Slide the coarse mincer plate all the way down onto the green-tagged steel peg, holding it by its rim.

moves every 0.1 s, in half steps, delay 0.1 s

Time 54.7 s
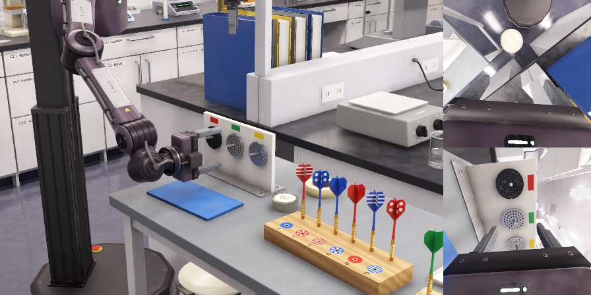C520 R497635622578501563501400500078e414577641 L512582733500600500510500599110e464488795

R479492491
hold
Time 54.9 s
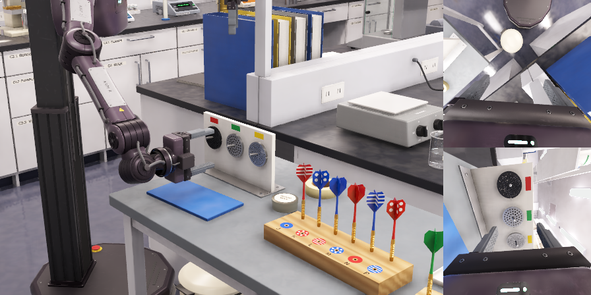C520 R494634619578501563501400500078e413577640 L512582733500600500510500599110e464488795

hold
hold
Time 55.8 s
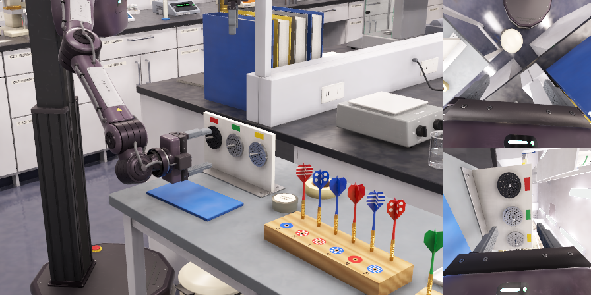C520 R493634618578501563501400500078e413576640 L512582733500600500510500600110e464488795

hold
hold
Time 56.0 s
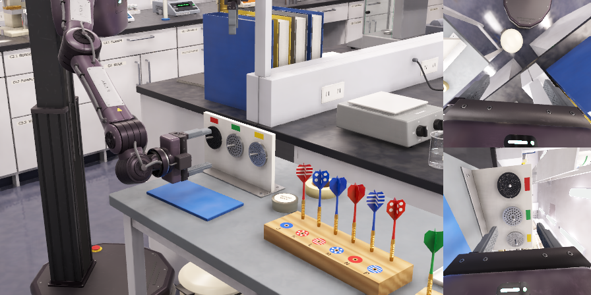C520 R493634618578501563501400500078e413576640 L512582733500600500510500600110e464488795

hold
hold
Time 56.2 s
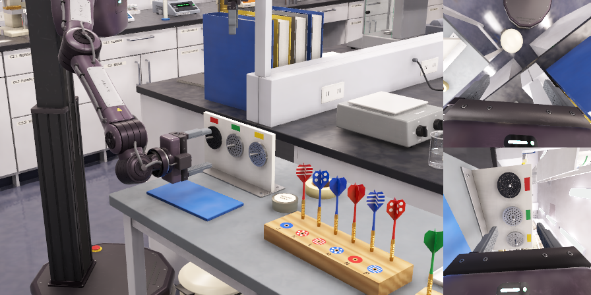C520 R493634618578501563501400500078e413576640 L512582733500600500510500600110e464488795

hold
hold
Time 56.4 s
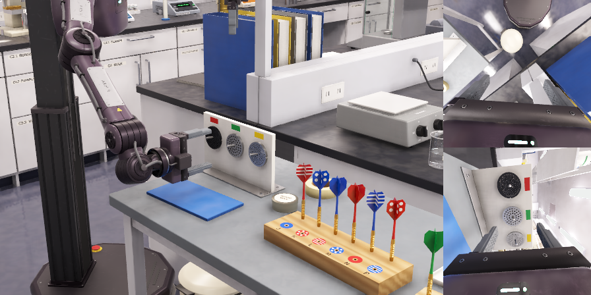C520 R493634618578501563501400500078e413576640 L512582733500600500510500600110e464488795

done
